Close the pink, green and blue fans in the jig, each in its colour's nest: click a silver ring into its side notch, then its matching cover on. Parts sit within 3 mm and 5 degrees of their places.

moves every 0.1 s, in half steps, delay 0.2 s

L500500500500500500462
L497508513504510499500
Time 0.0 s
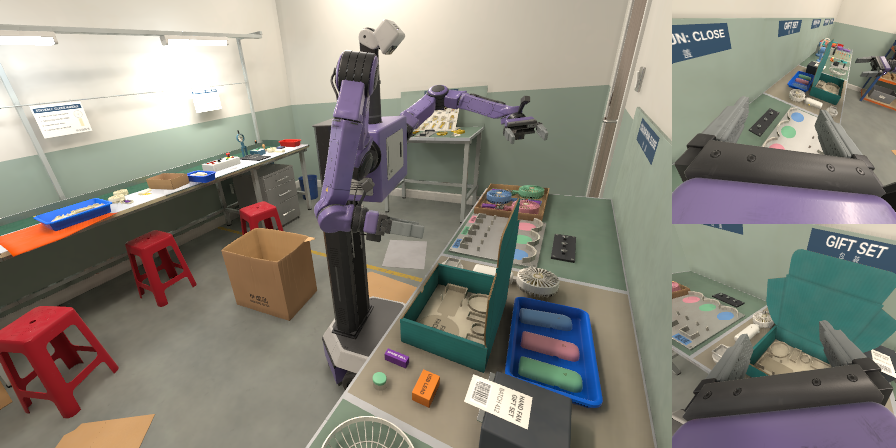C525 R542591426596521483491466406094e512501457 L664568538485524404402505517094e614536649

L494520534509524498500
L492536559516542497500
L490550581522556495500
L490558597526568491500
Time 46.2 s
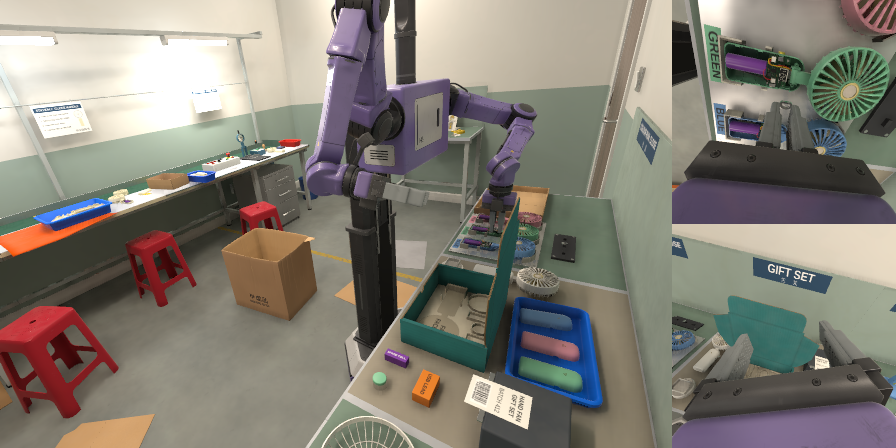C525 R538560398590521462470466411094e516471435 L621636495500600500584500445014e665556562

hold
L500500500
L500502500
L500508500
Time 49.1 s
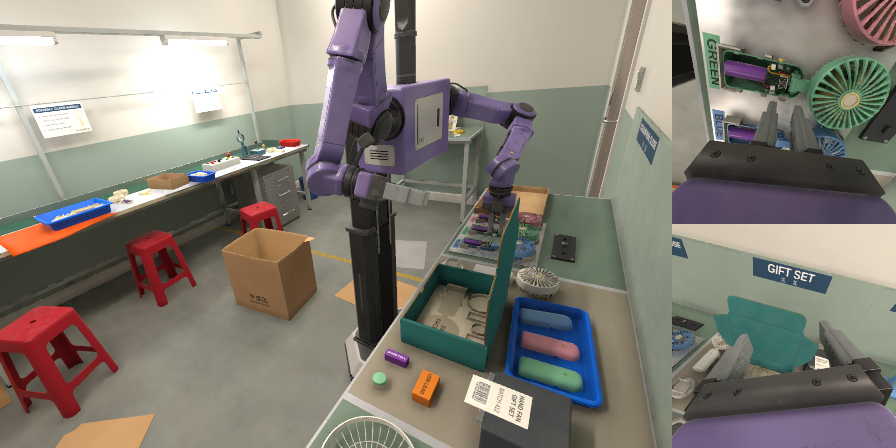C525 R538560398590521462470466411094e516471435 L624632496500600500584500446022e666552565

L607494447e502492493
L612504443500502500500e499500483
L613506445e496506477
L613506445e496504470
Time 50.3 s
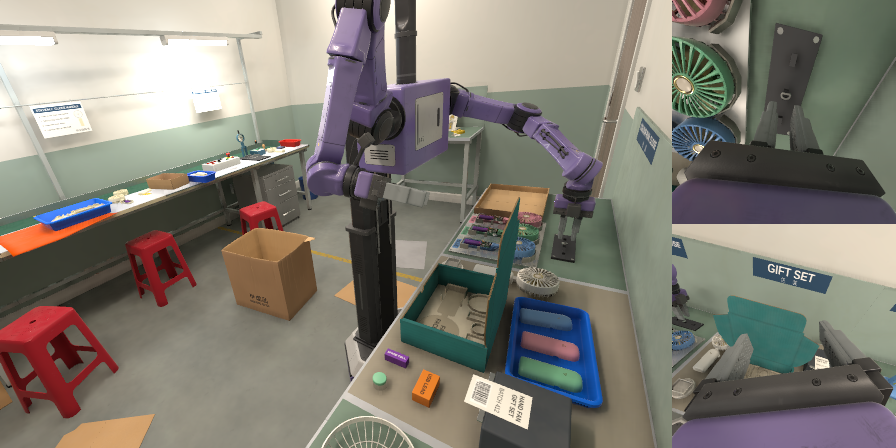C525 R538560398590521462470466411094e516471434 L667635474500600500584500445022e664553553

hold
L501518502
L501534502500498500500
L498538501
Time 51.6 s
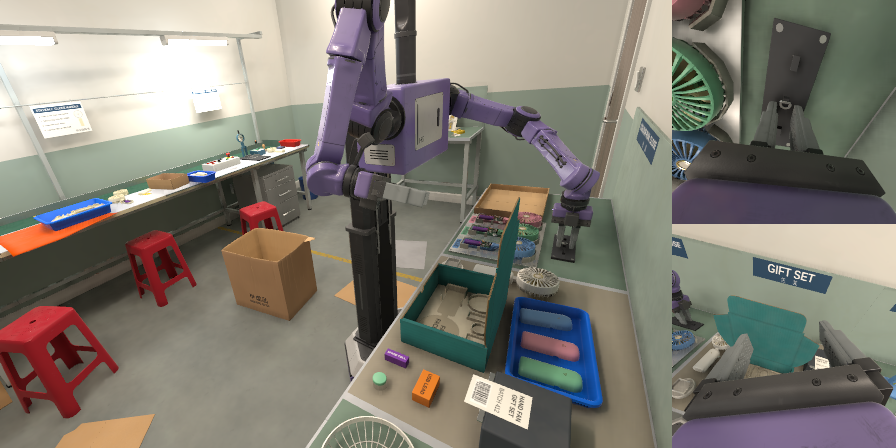C525 R538560398590521462470466411094e516471434 L667641474500600500584500446014e663556552

L500494500
L500474500
L496448501e510480515
L476426499e513474518
L449422498500502500500e513470515
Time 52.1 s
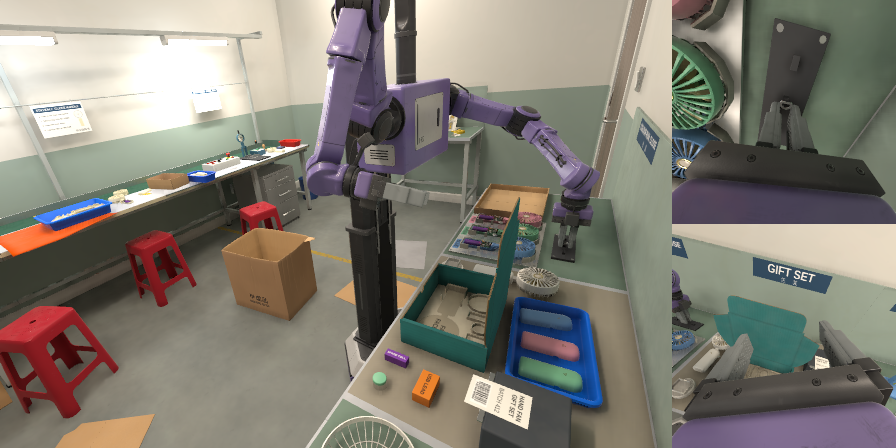C525 R538560398590521462470466411094e516471434 L667639474500600500585500447014e664554553

L414444496e508474504
L388472497e501486489
L372494497e495498478
L370500494e492502468
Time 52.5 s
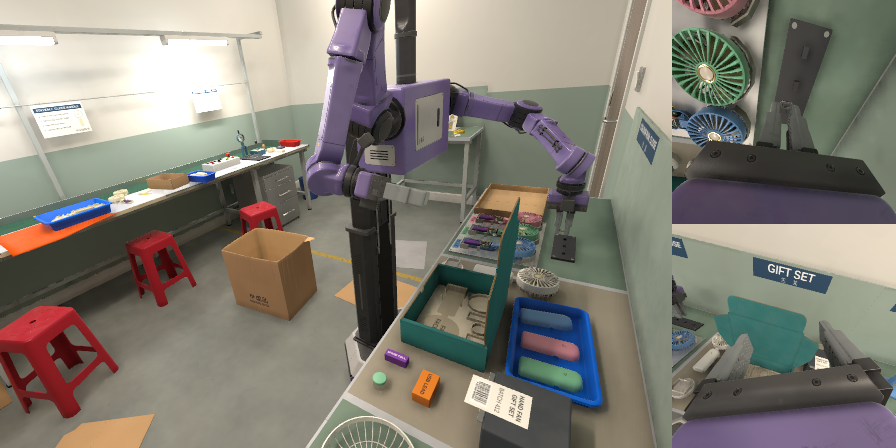C525 R538560398590521462470466411094e516471435 L657627474500600499584499446014e665550554

L370500494e489504462
L368500495501502502500e486506455
L368500495e482508450
L371504496e477510444
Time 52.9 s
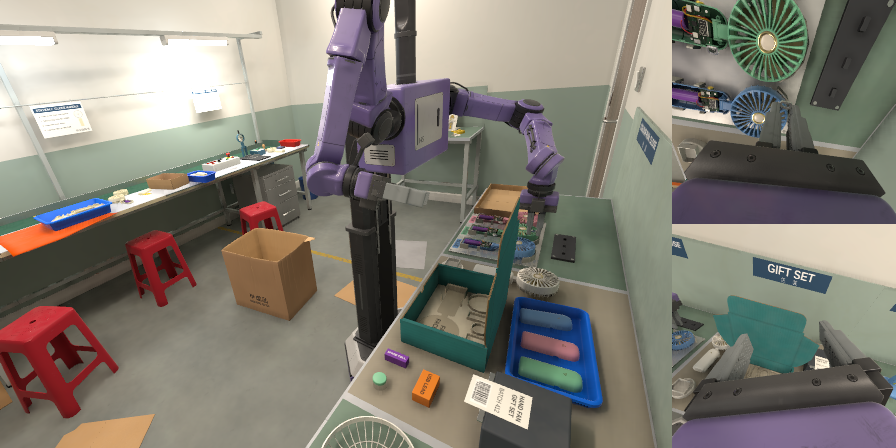C525 R538560398590521462470466411094e516471435 L634627473500600500584499446014e663550547

L381518495498502501500e471516443
L398534497e468524449
L432550500e472534469
L466554500e478538487
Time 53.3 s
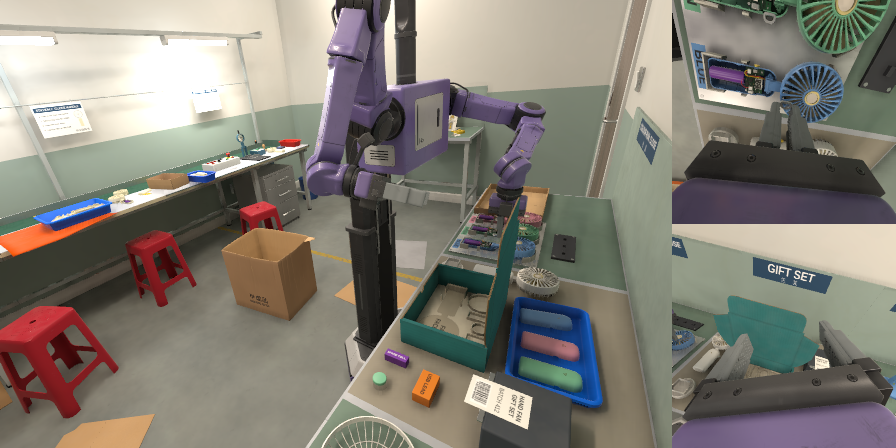C525 R538560398590521462470466411094e516471435 L612629473500600500584500445014e658553538

L490542501
hold
hold
hold
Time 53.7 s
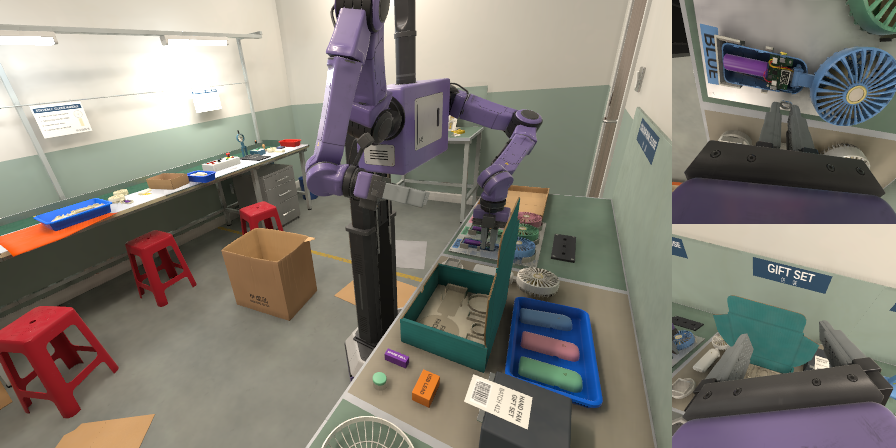C525 R538560398590521462470466411094e516471435 L606637473500600500583500445014e655558536

hold
L501508502502500499500
L500514503
L502516506
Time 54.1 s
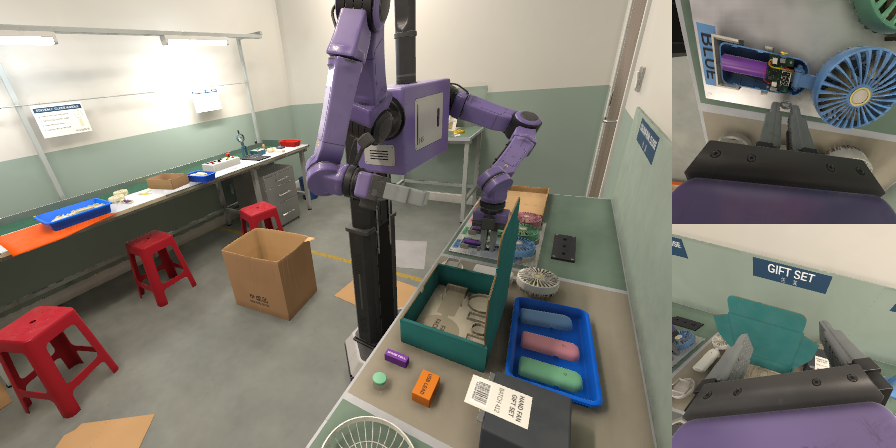C525 R538560398590521462470466411094e516471435 L606637473500600499583500445014e655558536

L502512509
L506506510
L506504510
L505504506
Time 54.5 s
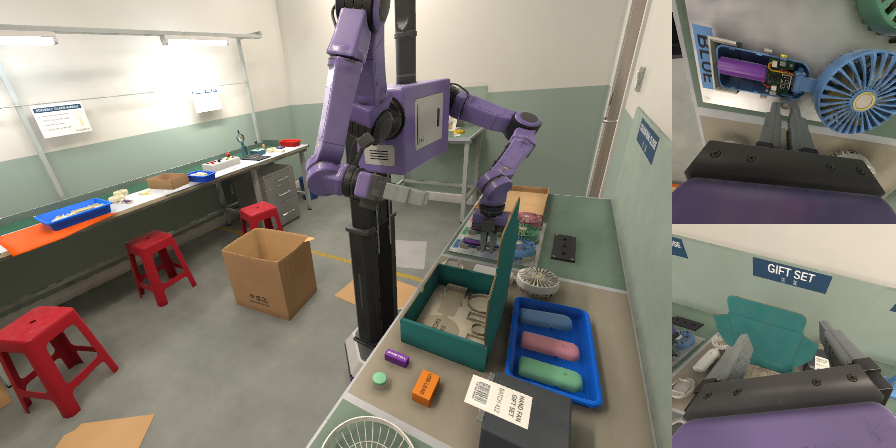C525 R538560398590521462470466411094e516471435 L606640474500600500583500445014e655559537

L503508503
hold
hold
hold
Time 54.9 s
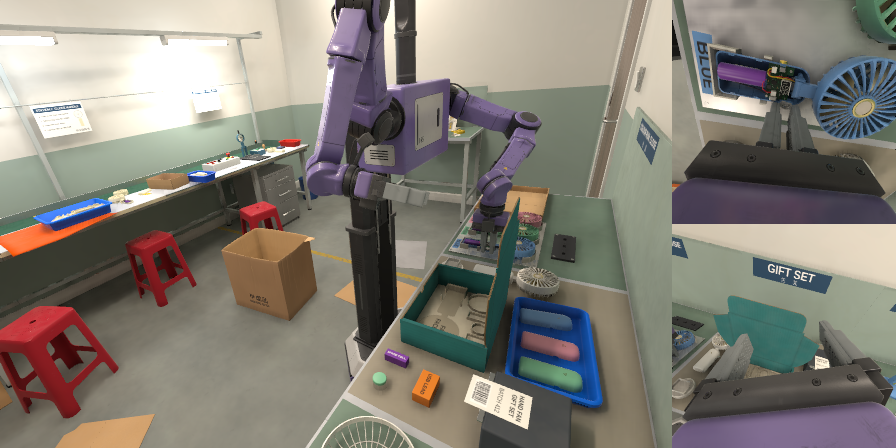C525 R538560398590521462470466411094e516471435 L607640475500600500583500445014e656559537

hold
L501500502
hold
hold
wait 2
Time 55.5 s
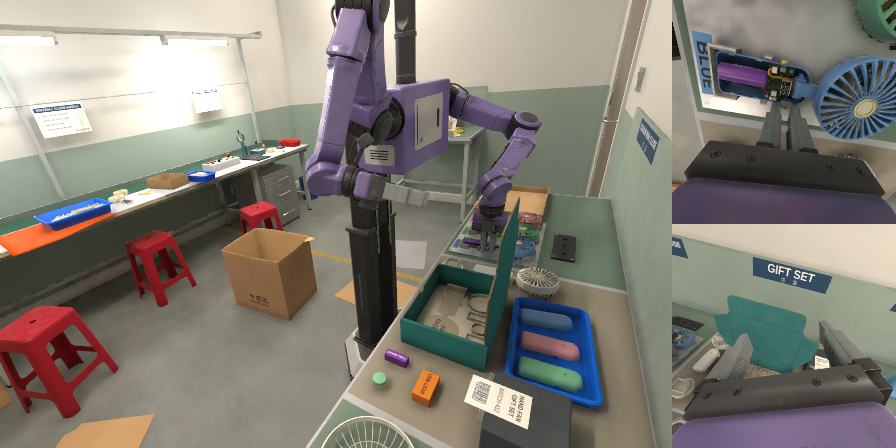C525 R538560398590521462470466411094e516471435 L607641475500600500583500445014e656559537

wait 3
L500500500500500500510
L500500500500500500508
L500494500
L500476500
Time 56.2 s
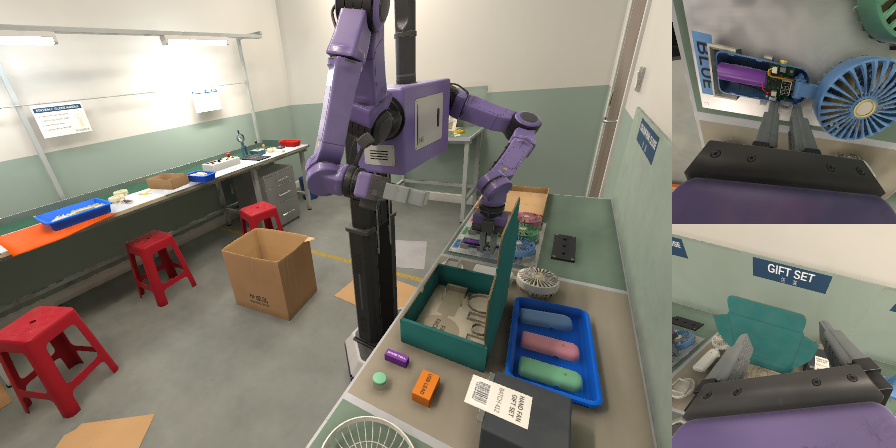C525 R538560398590521462470466411094e516471435 L607641475500600500583500445024e656559537

L503450500
L502420499e516454497
L500396500e518446500
L498382501e518436500
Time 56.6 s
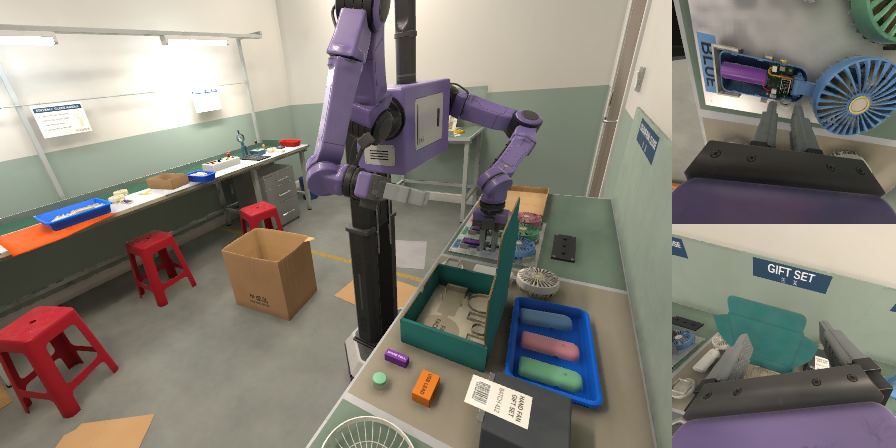C525 R538560398590521462470466411094e516471435 L607635475500600500583500445022e657554537

L500378500e516428497
L500376500e514424498
L501376502e510424499
L501376502e507422499
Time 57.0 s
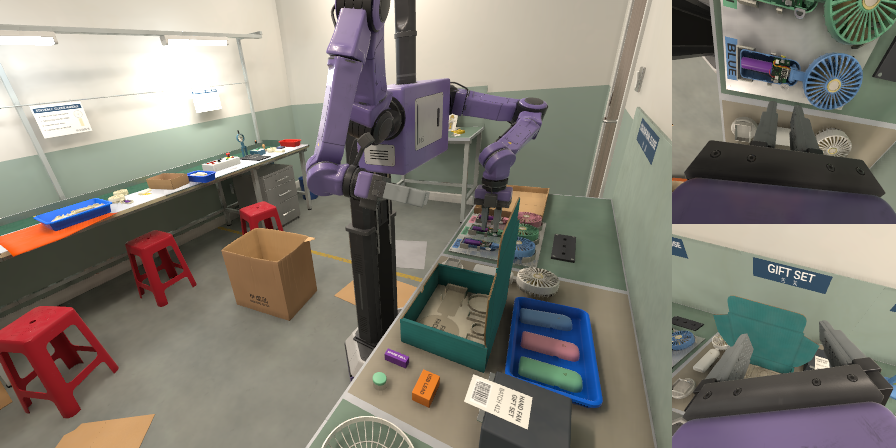C525 R538560398590521462470466411094e516471435 L607615474500600499583499445022e661542537

L500376500e502422499
Re500500500 L498376501e498420501
L498374501e495418504
L498378501e492420506
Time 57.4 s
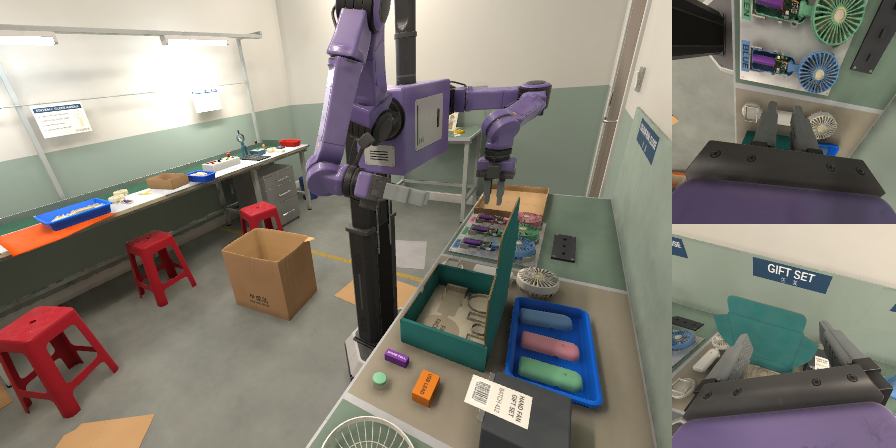C525 R538560398590521462470466411094e516470434 L607594475500600500583500445022e662529538

L500376500e488424505
L500380500e485424507
L500388500e484434506
L500408500
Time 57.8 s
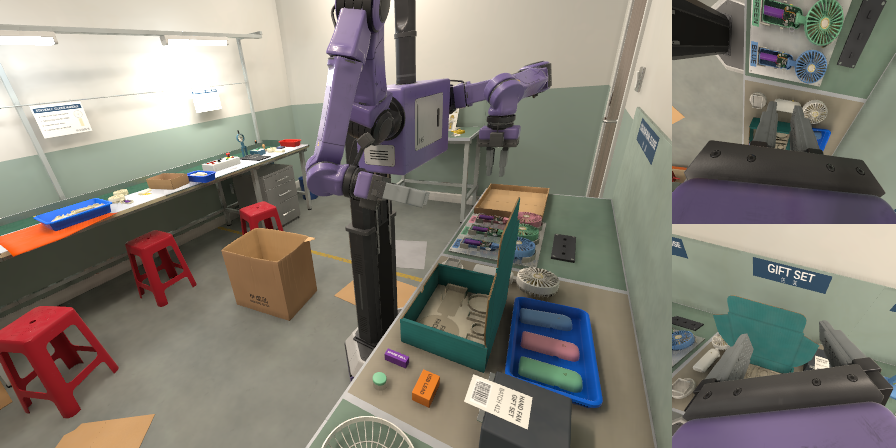C525 R538560398590521462470466411094e516471435 L607572475500600500583500445022e660515539

L500430500
L500460500
L500482500
hold
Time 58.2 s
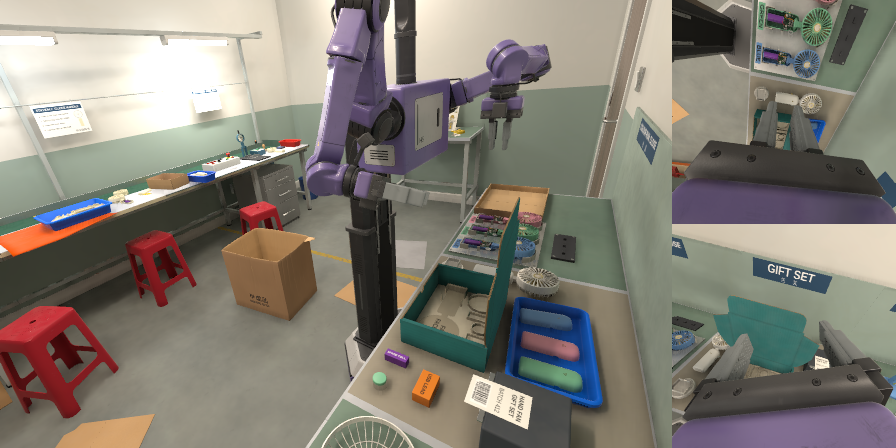C525 R538560398590521462470466411094e516471435 L607556475500600500583500445022e658507541

hold
hold
B500500498
B500500493
B500500486
